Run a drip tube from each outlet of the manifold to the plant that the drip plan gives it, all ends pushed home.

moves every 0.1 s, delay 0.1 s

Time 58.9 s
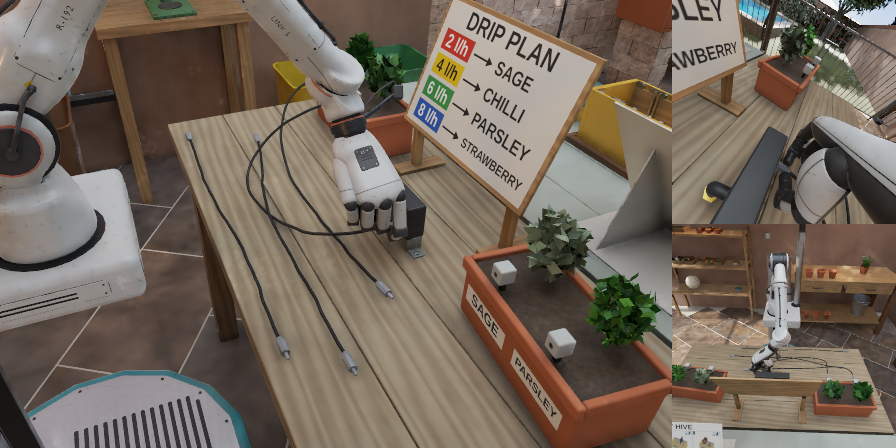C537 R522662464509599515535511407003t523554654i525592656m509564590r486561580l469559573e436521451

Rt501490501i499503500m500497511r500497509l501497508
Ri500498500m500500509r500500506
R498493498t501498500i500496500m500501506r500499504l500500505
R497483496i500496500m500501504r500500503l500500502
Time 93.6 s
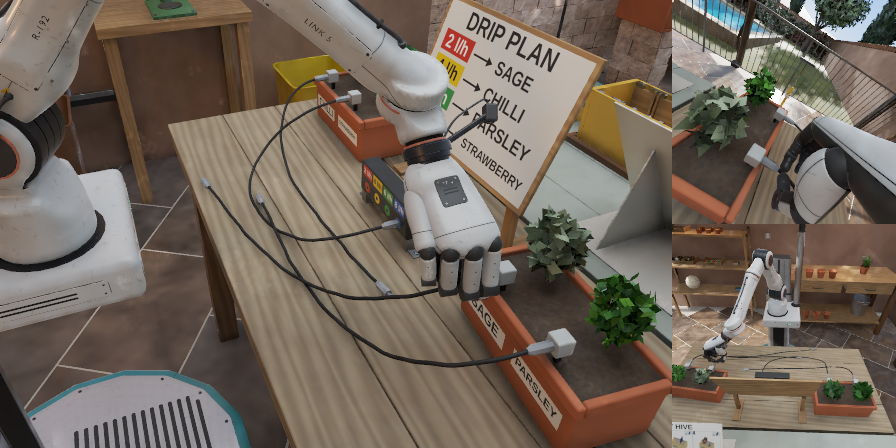C537 R545641400509600502526499404000t524553655i526577658m509562605r486557594l470555585e440519427

Rt500505499i501494498
Rt501505497i501494497l500500499
Rt502514492i503485491m500500496r500500496l500501497
Rt504522487i505478485l501501496
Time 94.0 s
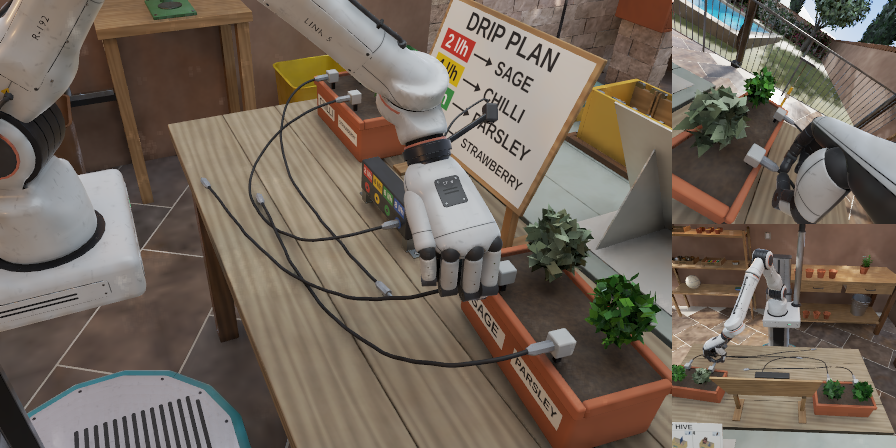C537 R545641400509600502526499403000t524555656i526576658m509562605r486557594l470555584e440519427

Rt503524486i505477484m500500495r500500496l501501496
R501499500t503523487i505479486m500500495r500500496l501501496
R504499501r499500496
R506499502m500500496r499501496l500501497
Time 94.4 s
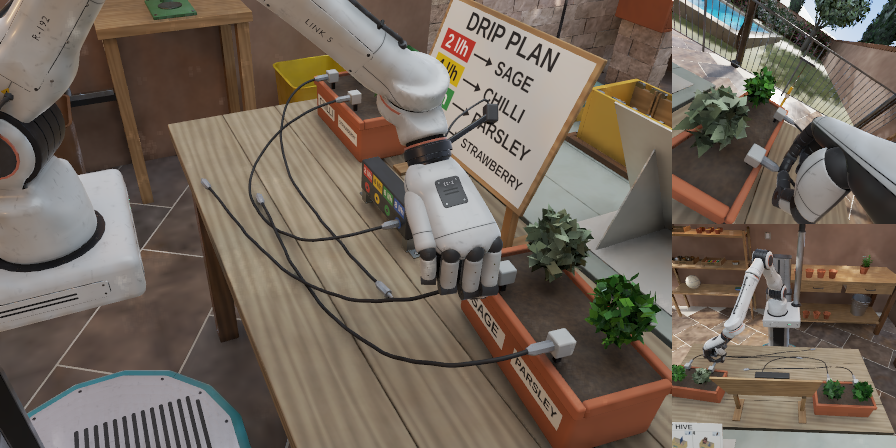C537 R545641400509600502526499403000t525557655i527574657m509562598r486557587l470557578e441520427

R507498503m500500496r500501496l500501497
R507498504m500500496r500501496l500501497
R509498504m500500496r500501496l500501497
Rm500501496l500501497
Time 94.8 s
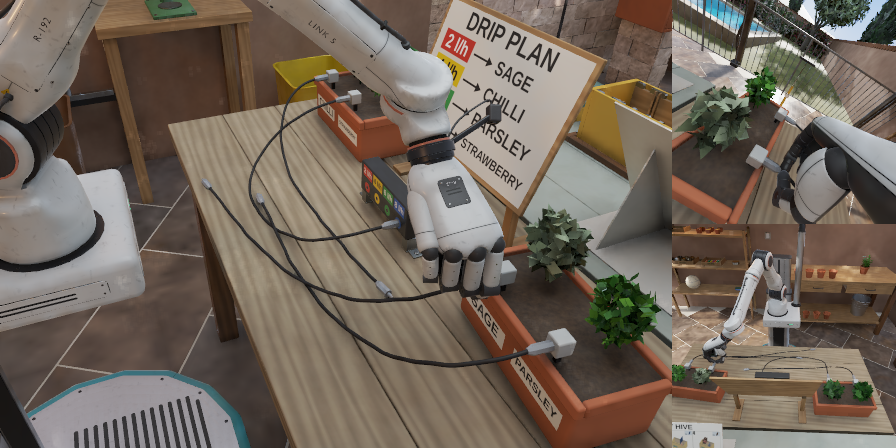C537 R546642400509600502525499403000t525557655i527574657m509562593r486558582l469558575e442521428

R509497502r500502497
Rm500502498
R507498503
Rm500501499r499502499
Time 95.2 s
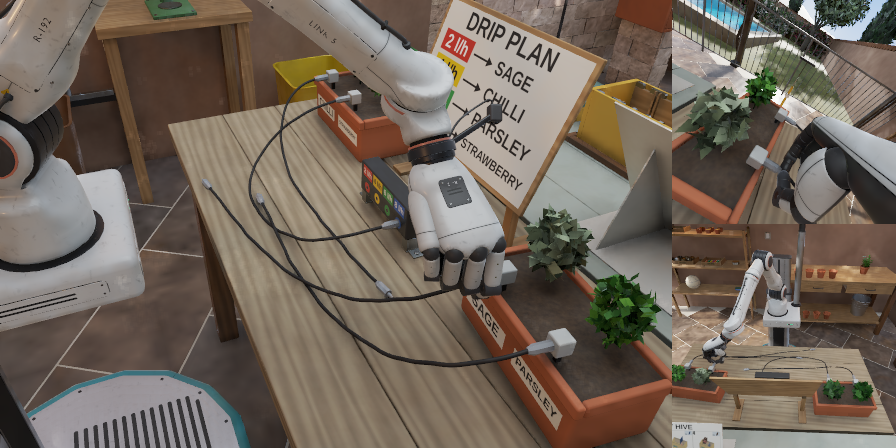C537 R546642400509600502525499403000t525557655i526574657m509564590r486560580l469559573e442521428

hold
hold
R502498501
R498498500
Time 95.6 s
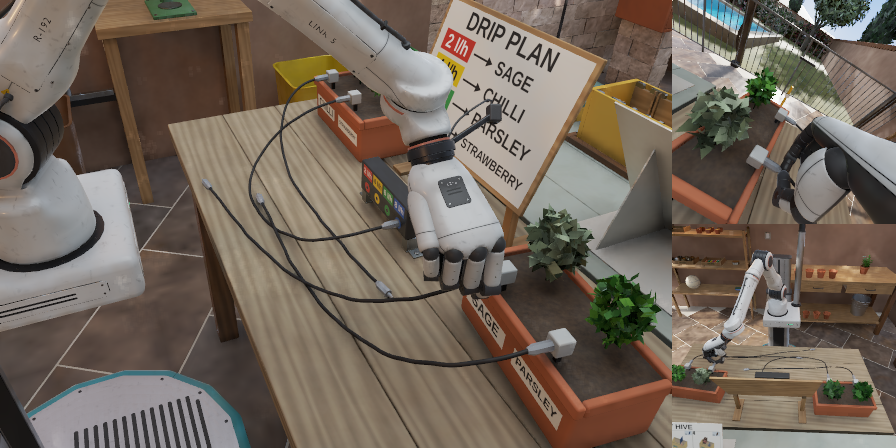C537 R546642400510600502526499403000t525557655i526574657m509564589r486561579l469559572e441521428

R498498500i505478485
hold
hold
hold
Rt502519488i504482487m500499501r500500501l500500501
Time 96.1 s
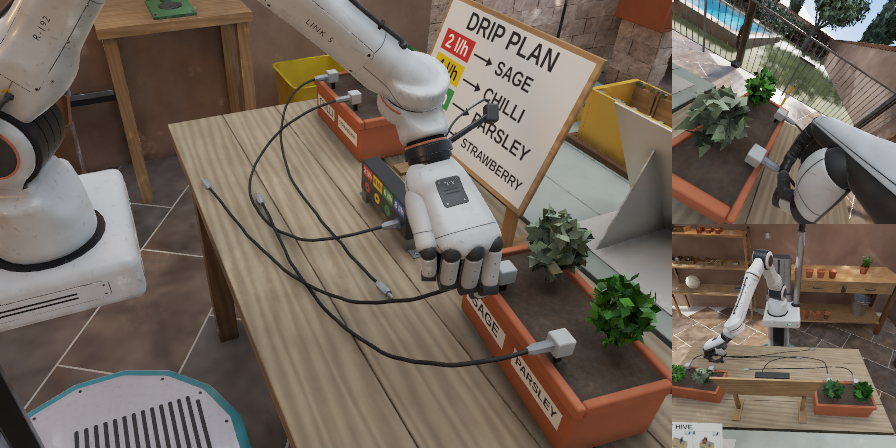C537 R545641400510600502526499403000t525557655i527574657m509564589r486561579l469559572e440520427

Rt501507494i502495494m500498507r500499502l501498505
Rt500492499i499510499m499498512r500498507l502497510
Rt499486501i498516500m499499513r500497508l501498506
Rt499485502i497516501
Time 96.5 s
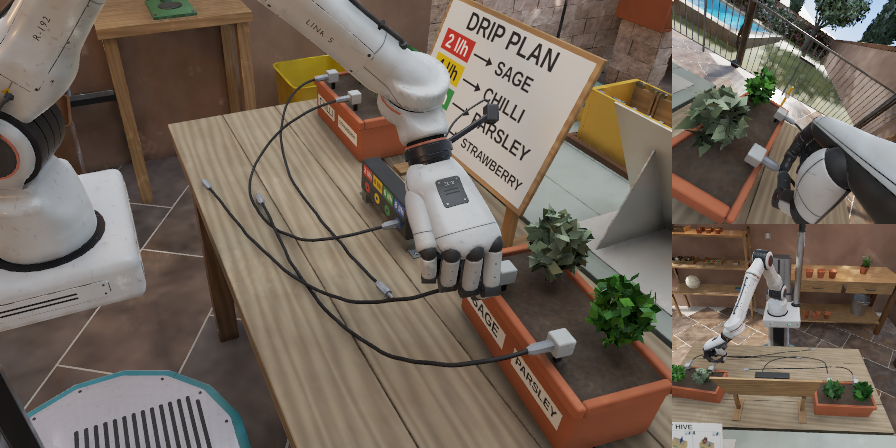C537 R545641400509600502526499403000t525553653i527579655m509562598r486559585l470556579e440520427

Ri498509501m500499504r500500503l500500502
Rt500498500i499502500m500500502r500500503
Ri500499500m500500502r500500503
R498494499r500500503l500500502
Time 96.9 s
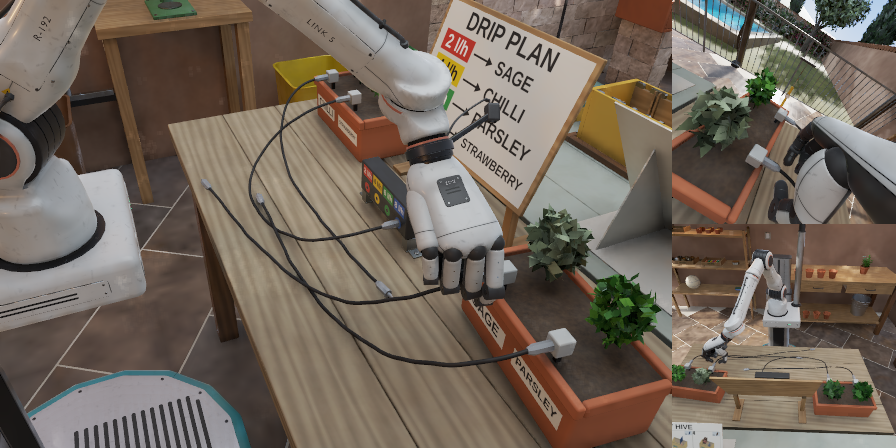C537 R545641400509600502526499404014t524542655i524592657m509561604r486558590l469556582e441520428

R496486499r500500503
R490480497r500499502l501499502
R481479493r500499502
R473483489
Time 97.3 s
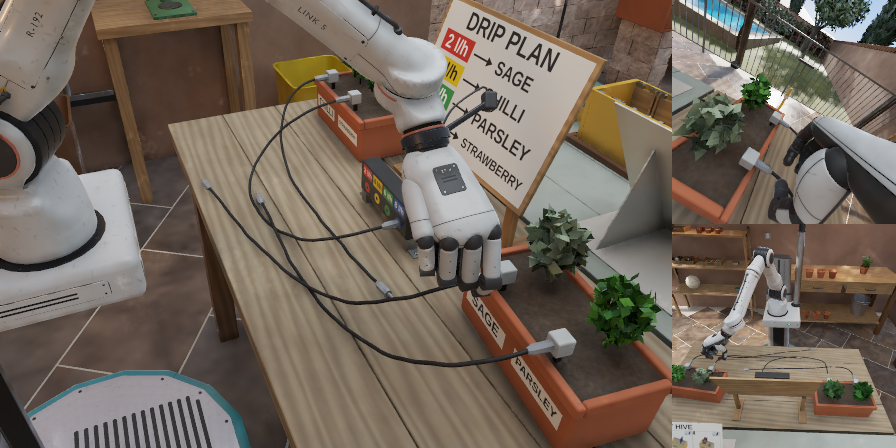C537 R541634399510600501526499404012t524543655i525591657m509561605r486557593l470555585e434515427

R467490486
R468495486
R474497489
R483498493
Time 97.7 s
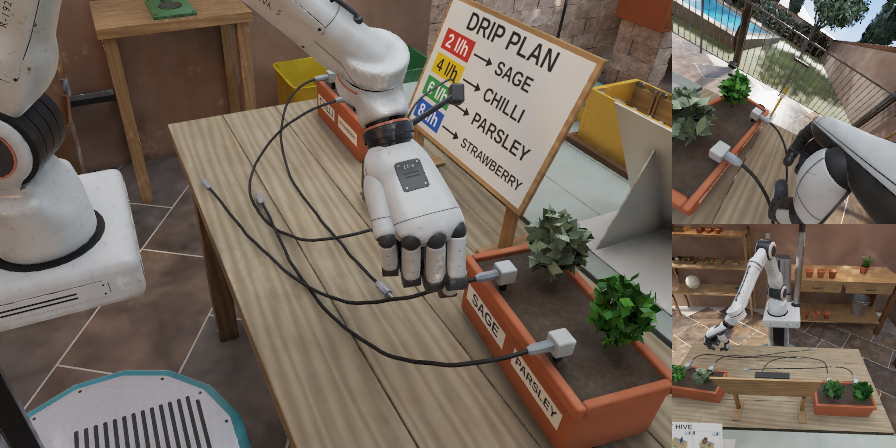C537 R528631394510599502526499404012t524543655i525591657m509561605r486557594l470555585e423510425

hold
hold
hold
B500497500
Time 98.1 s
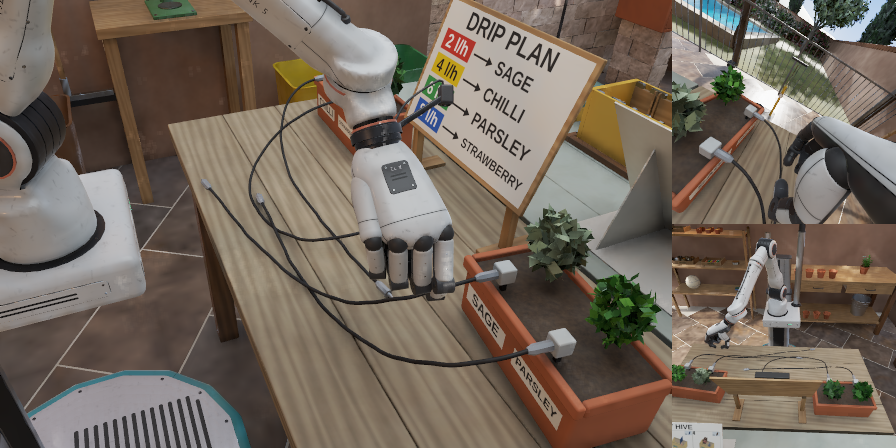C537 R527631393510600502526499403012t524543655i525591657m509561605r486557594l470555585e422509425

B500488500
B500474500
B500461500
B501450500
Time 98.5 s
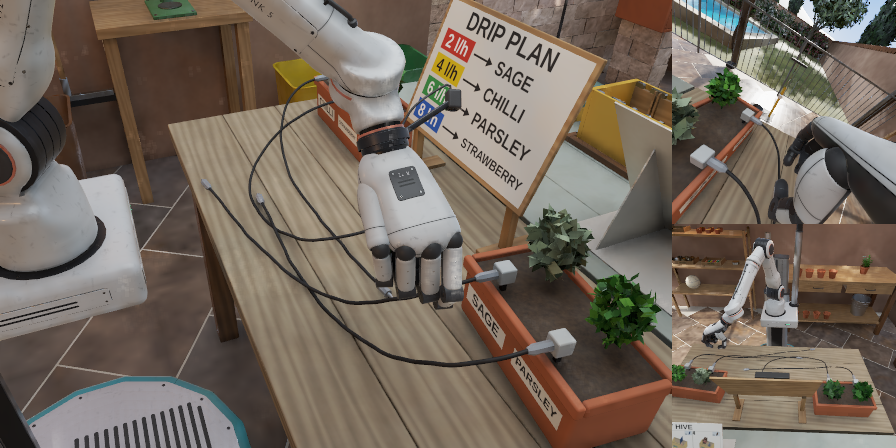C537 R529631386510600501526498404012t524543655i525591657m509561605r486557594l470555585e424509420

B501443500
B500439500
B500439500
B500441500
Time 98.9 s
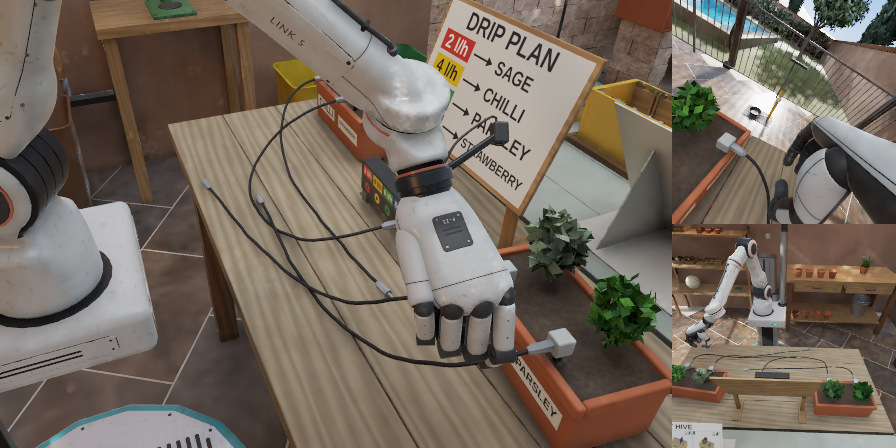C537 R540631359509600502526499403012t524543655i525591657m509561605r486557594l470555585e436509392

B501446499
B501455499
R498499502500500500500 B500464500
B500477500
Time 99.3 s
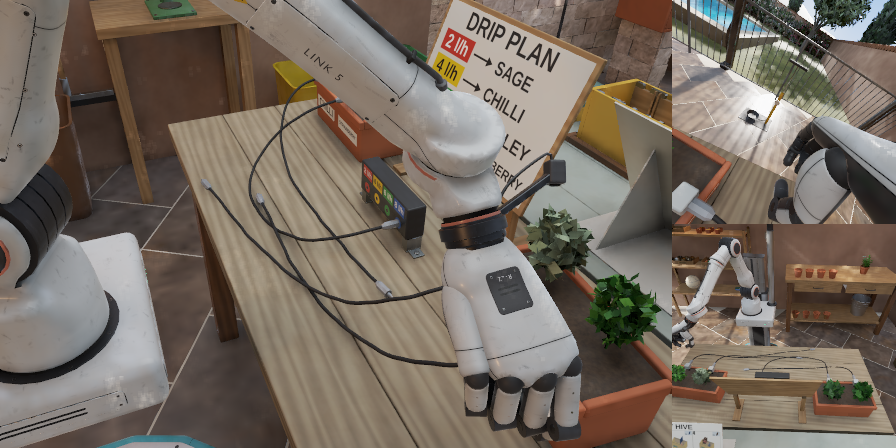C537 R548632342509600502526500403012t524543655i525591657m509561605r486557594l470555585e442509376

R498498501
hold
hold
hold
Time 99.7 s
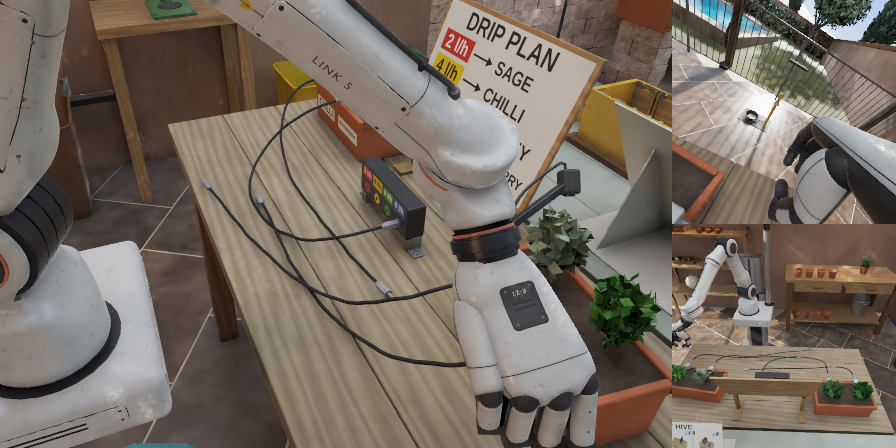C537 R549631339509600502526500403012t524543655i525591657m509561605r486557594l470555585e444509371

hold
hold
hold
R494500509500497500500
R488501520500493500500
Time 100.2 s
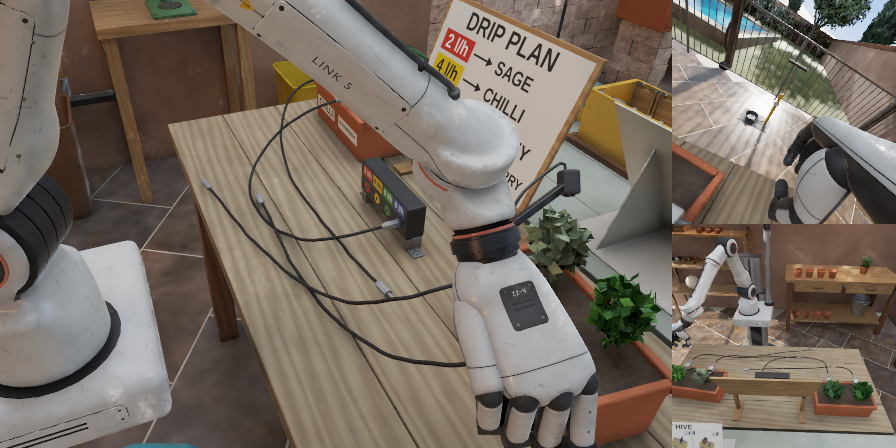C537 R548631339509600502526499404012t524543655i525591657m509561605r486557594l470555585e444509371

R480501532500490499500
R475502542500487499500
R471503549501484499500
R469503553501482500500
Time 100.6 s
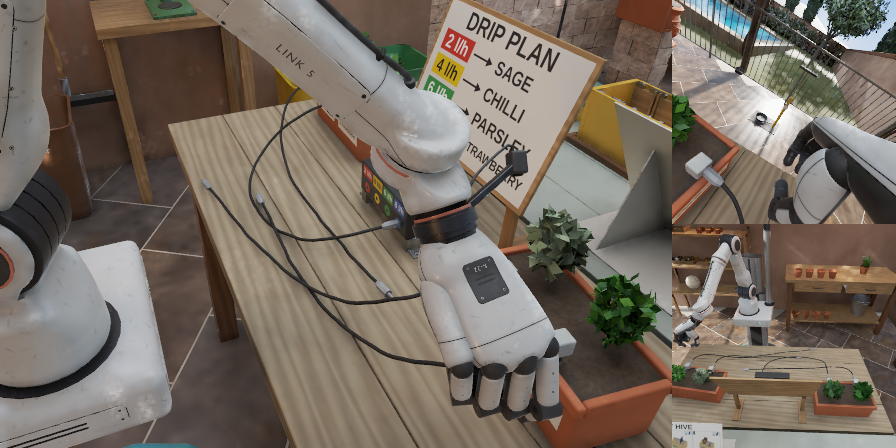C537 R541632351510599503540498408012t524543655i525591657m509561605r486557594l470555585e436506373

R468503553501482500500
R467504555502482500500
R468505554503482500500
R468504555502481501500
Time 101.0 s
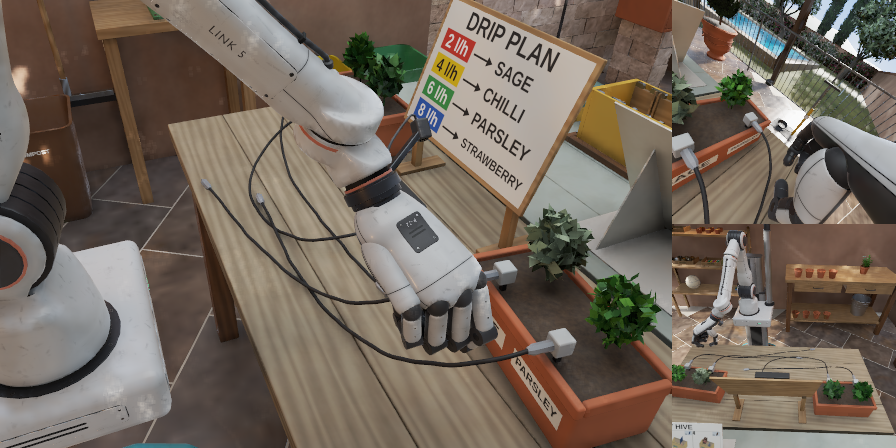C537 R528634375510599505562497422012t524543655i525591657m509561605r486557594l470555585e422503375

R468504555502481501500
R469504554503481501500
R469505553503482501500
R469505554503482501500
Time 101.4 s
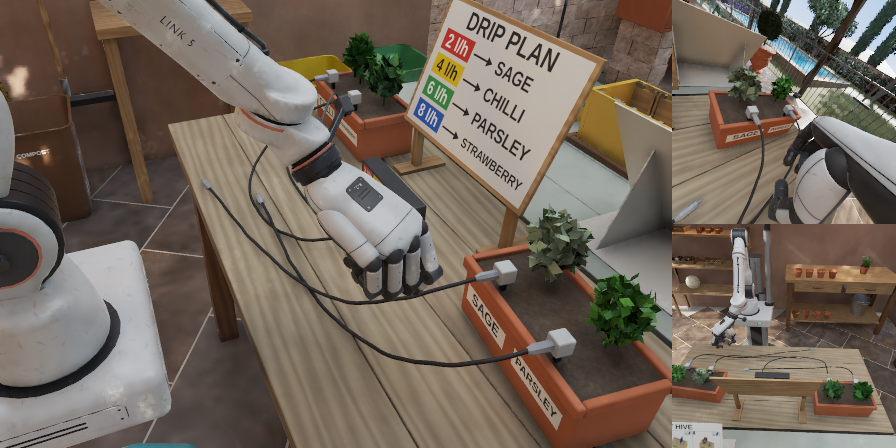C537 R513636402509599509583498445012t524543655i525591657m509561605r486557594l470555585e412502373

R468504555502481501500
R469504554502481502500
R469504555503481502500
R469504555503481502500
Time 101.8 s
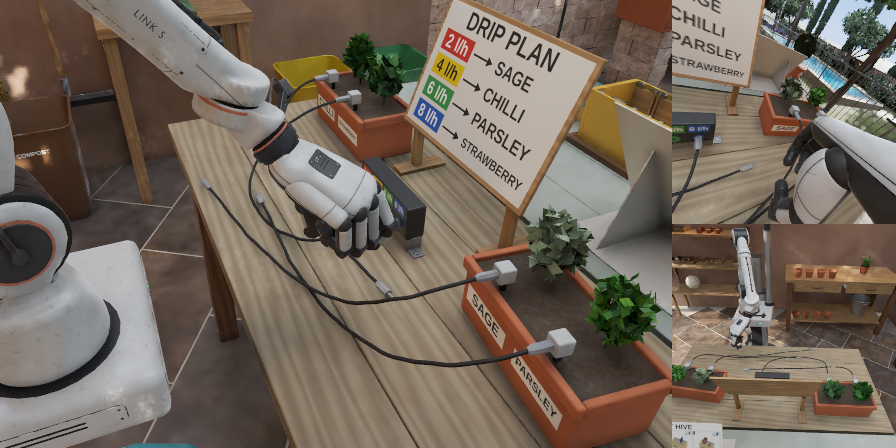C537 R502637423507599511594498466012t524543655i525591657m509561605r486557594l470555585e411502373

R470504554503481502500
R470504555503481501500
R470504554502482501500
R469504554502482502500
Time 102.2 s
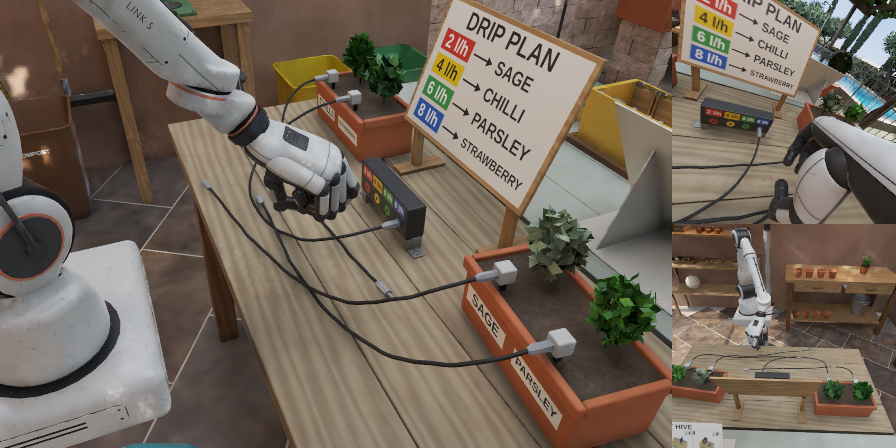C537 R489639447503599514600498493012t524543655i525591657m509561605r486557594l470555585e413502377

R470504554502481502500
R470505554503481502500
R472511549503484501500
R475519544502487501500
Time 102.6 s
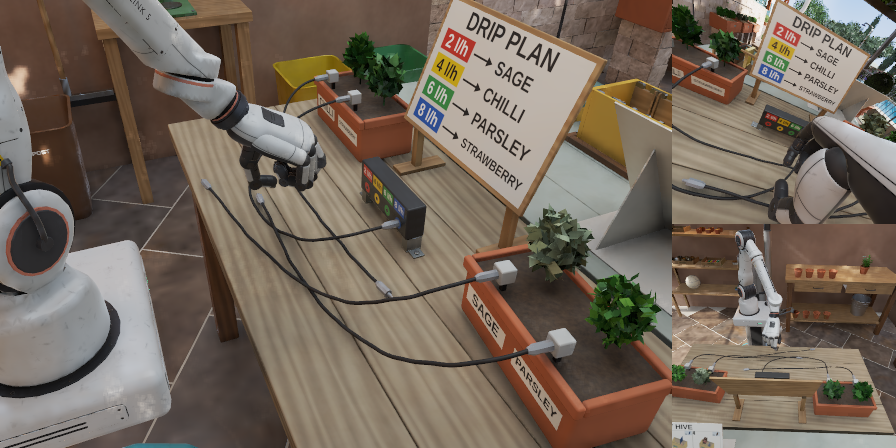C537 R474642474497599515597499523012t524543655i525591657m509561605r486557594l470555585e417504389

R480526536502491501500
R485531529502494501500
R488533521502497501500
R491533516
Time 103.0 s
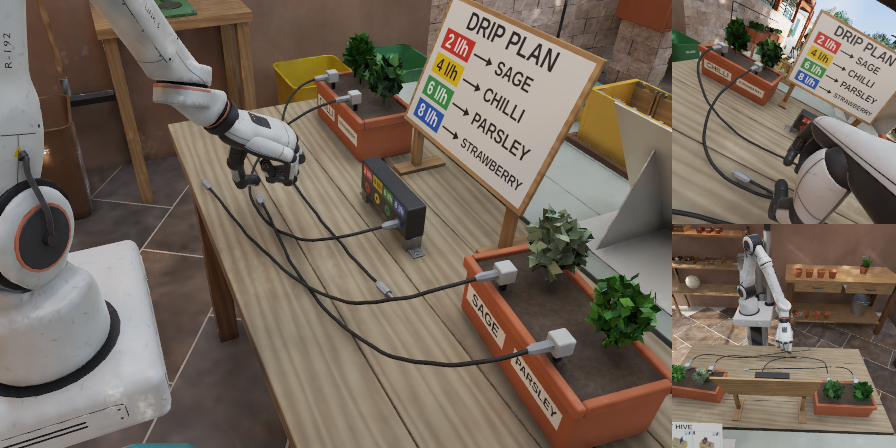C537 R465655488495599515594500535012t524543655i525591657m509561605r486557594l470555585e421510406

R494529512
R496523508501500500500
R498512505
hold
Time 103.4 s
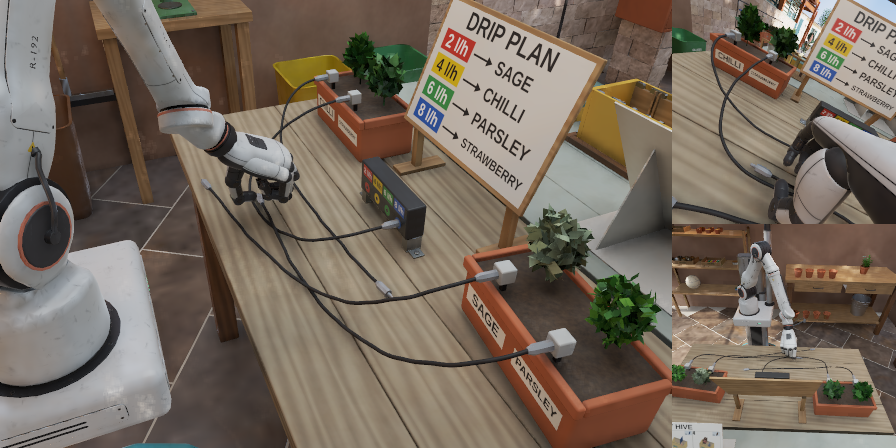C537 R463667493494599515593500536012t524543655i525591657m509561605r486557594l470555585e423515417

hold
hold
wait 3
R501499499
hold
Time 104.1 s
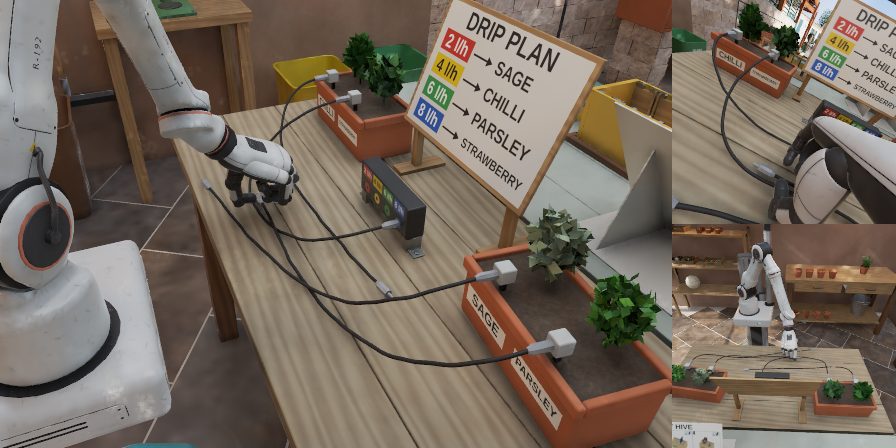C537 R463667494494599516594500535012t524543655i525591657m509561605r486557594l470555585e423515416

hold
hold
R499501501499501503500
R498502504498501507500
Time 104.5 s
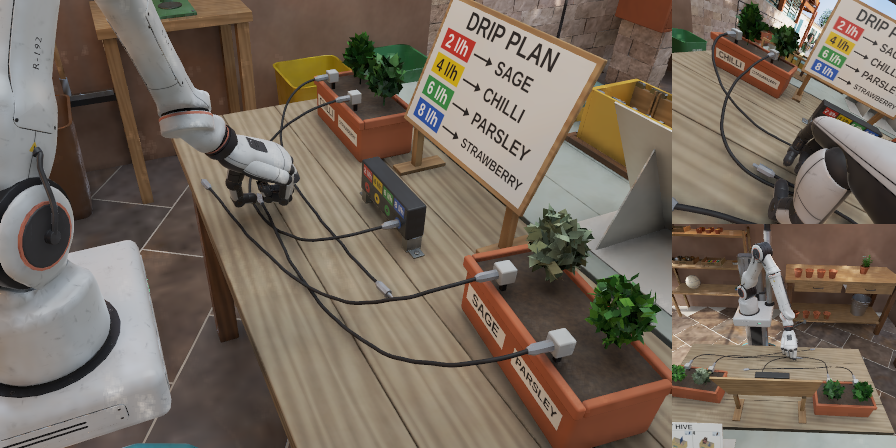C537 R463667494494599516594500535012t524543655i525591657m509561605r486557594l470555585e423515416

R499503507497501509500
R499503507496501510500
R498503507497500509500
R498507506498500507500
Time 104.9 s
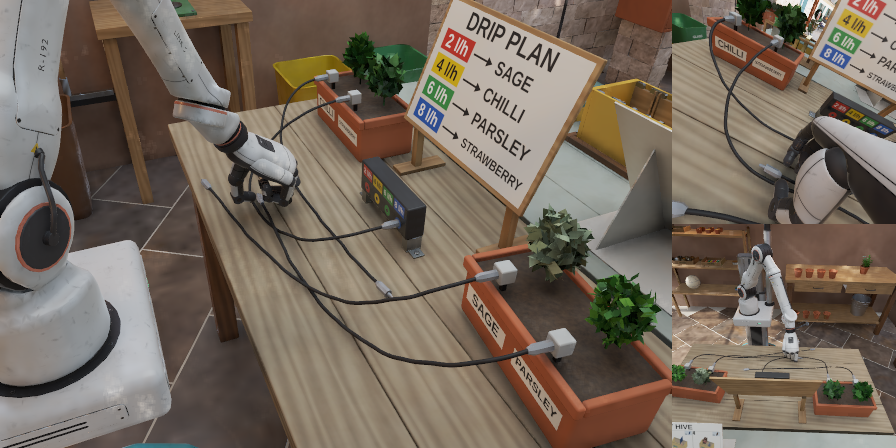C537 R461669497479597511593516533012t524543655i525591657m509561605r486557594l470555585e426517418

R499511503499501505500
R499508500
R500502499
hold
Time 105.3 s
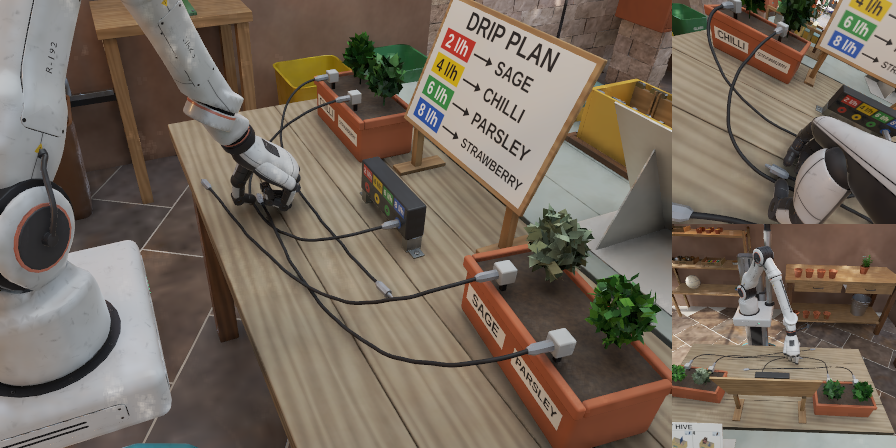C537 R461672498475596510592521532012t524543655i525591656m509561605r486557594l470555585e427519421

Rt500502500i500497500
Rt500504500i500495500
Rt500504500
Rt500504500i501495500
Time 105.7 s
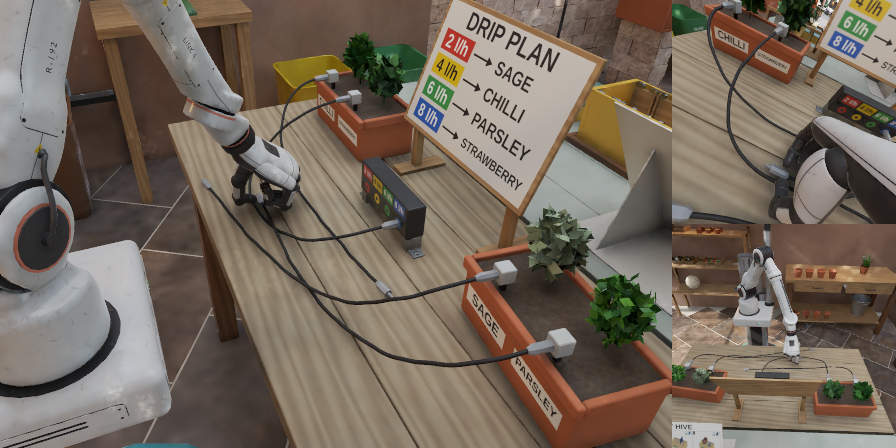C537 R461672498475596510592521532008t524545655i525588656m509561605r486557594l470555585e427519421

Ri501495501
Rt500503500
Rt500503500i500495500
Rt500504500i500495500
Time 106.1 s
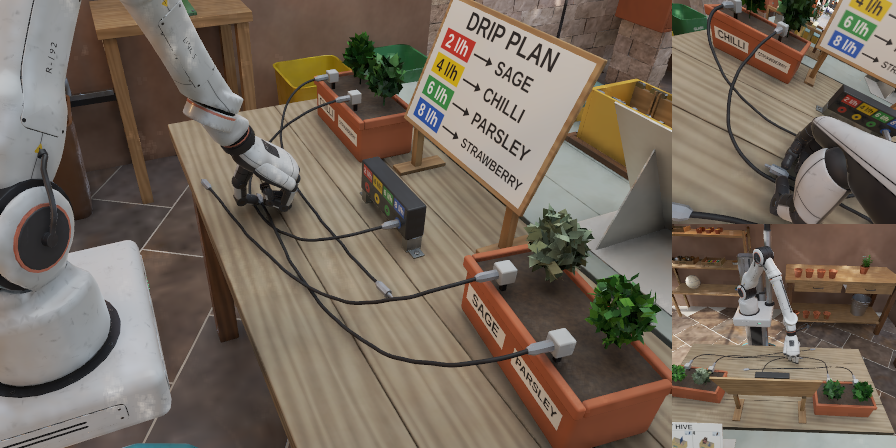C537 R461672498475596510592521532001t524549655i526582657m509562605r486557594l470555585e427519421

Rt500499499i500499499
Rt501504497i501495497m500500498r500500498l500500498
Rt501509495i502491495m500499495r500500496l501500496
Rt501513495i502488494r500500496
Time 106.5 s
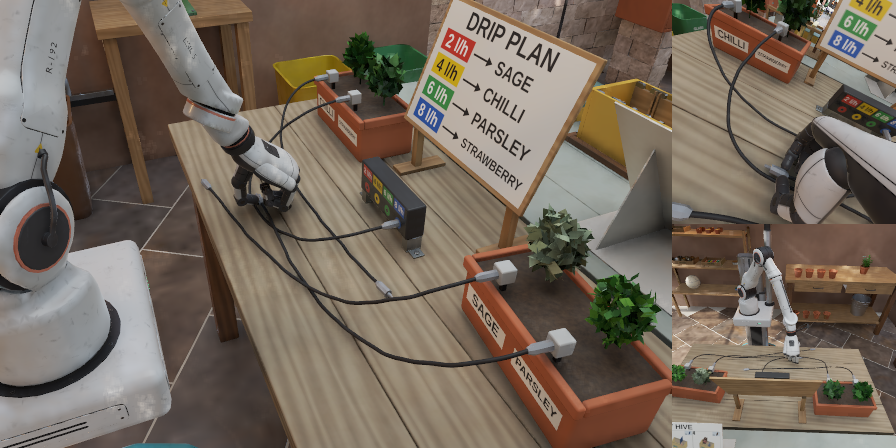C537 R461672498475596510592521532000t524550654i526580656m509561603r486557592l470555583e427519421

Rm500500495r500500496l501501496
Rm500500495r500500496l501501496
Rr500500496
Rm500500496r500501496l500501497
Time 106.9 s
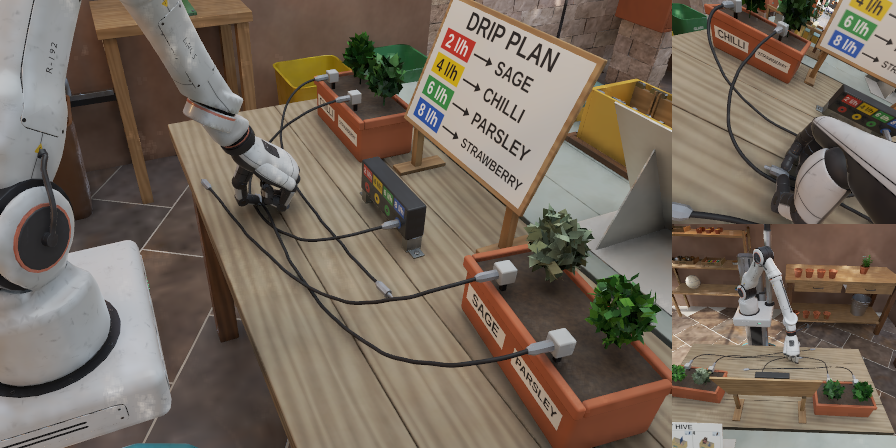C537 R461672498475596510592521532000t524551654i526579656m509561597r486557587l470556578e427519421

Rm500500496r500501496l500501497
R500497499
R500488499t502511495i502490495m500501496r499501496l500501497
R502479497500502499500
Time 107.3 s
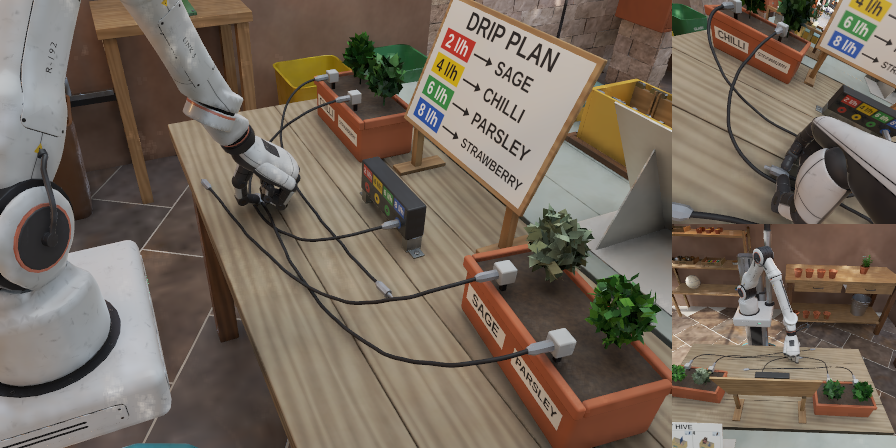C537 R461670498475596510592521532000t524551654i526579656m509561593r486558583l470558575e427518420

R507472492501508497500
R511471486501515495500m500502498r500502498l500501498
R515475482501520492500
R518483481501523491500
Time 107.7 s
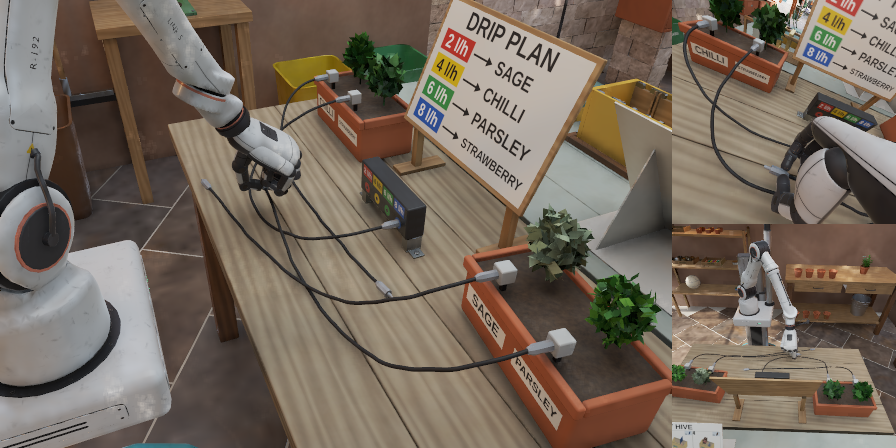C537 R466659493485598516598513513000t524551654i526579656m509564590r486560580l469559572e423513412

R520491481500524490500
R519496481499524490500
R519499481498525491500
R519501482497525491500r499501499
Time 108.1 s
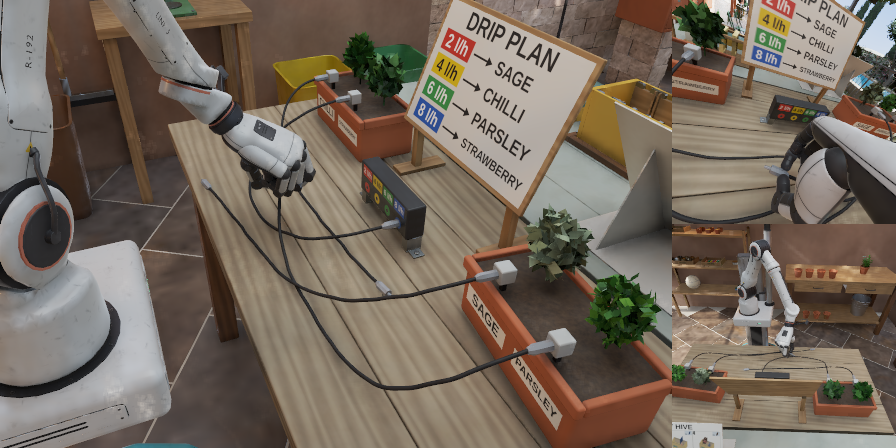C537 R475656485505598518597500477000t524551654i526579656m509564589r486560580l469559572e421514414

R521502482496525491500
R521501483496524491500
R520501483495524491500
R521501483494525491500
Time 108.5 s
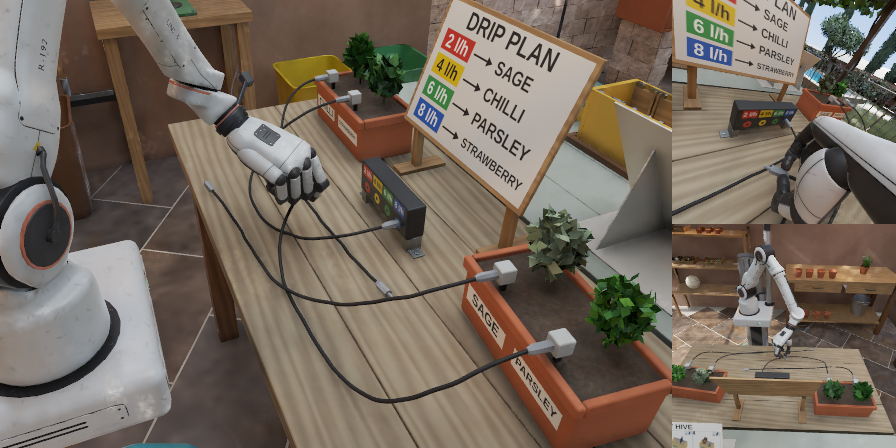C537 R485656477522597507582486444000t524551654i526579656m509564589r485560579l469559572e423520423

R521502483493525492500
R522502483492525493500
R522502484492524494500
R523502485492523495500
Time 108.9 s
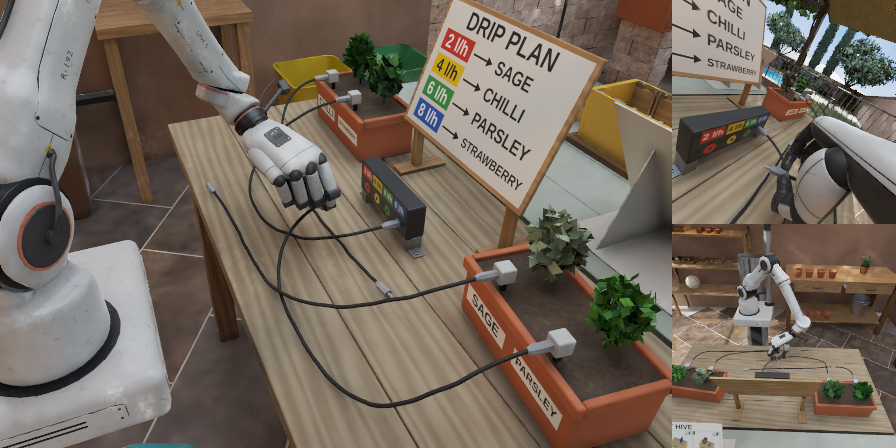C537 R493656470530595490558473423000t524551654i526579656m509564589r485560579l469559572e428528431

R528508491493519496500
R532514497495514497500
R529516502497508498500
R522513504
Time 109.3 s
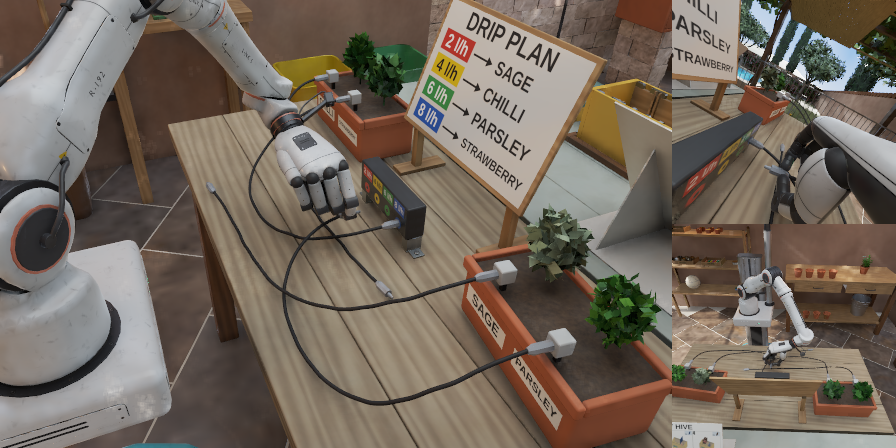C537 R506661467529592473535463414000t524551654i526579656m509564589r485560579l469559572e440545441

R511507503500500499500
hold
R500499499
hold
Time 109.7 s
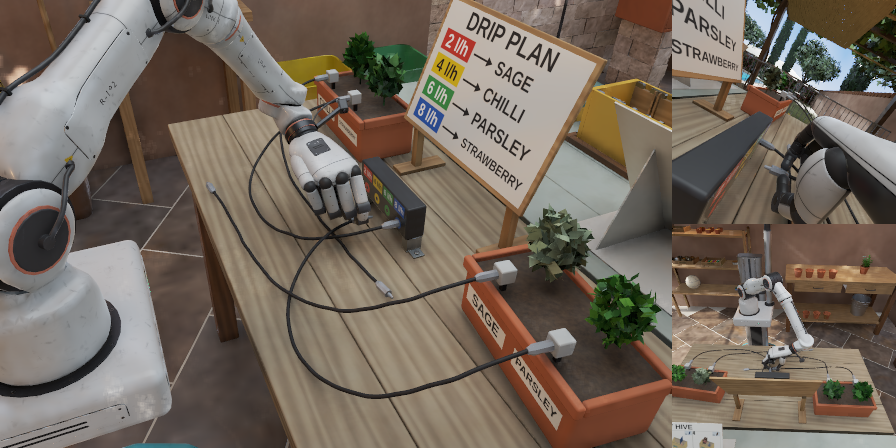C537 R509663468530591472535463414000t524551654i526579656m509564589r485560579l469559572e442548442

hold
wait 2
R503498500501501497500
R506496501502503495500
R508496502503504495500
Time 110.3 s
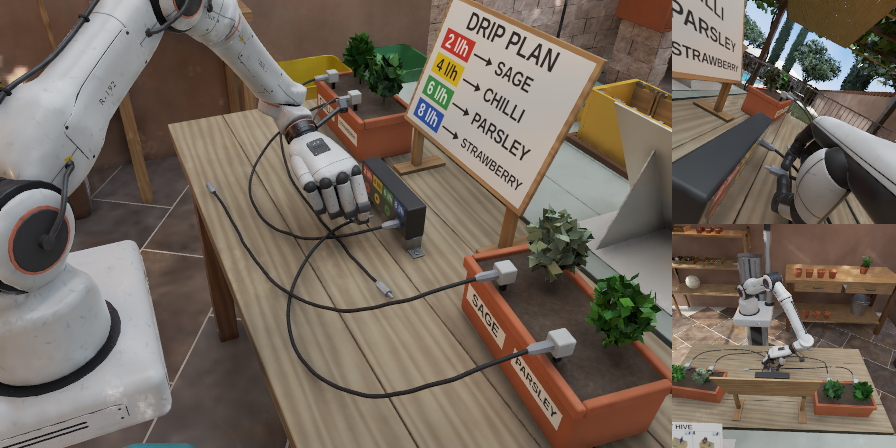C537 R511663468532591473533463413000t524551654i526579656m509564589r485560579l469559572e442549443

R508496502502504495500
R507497502501502497500
R507498502
R507499501
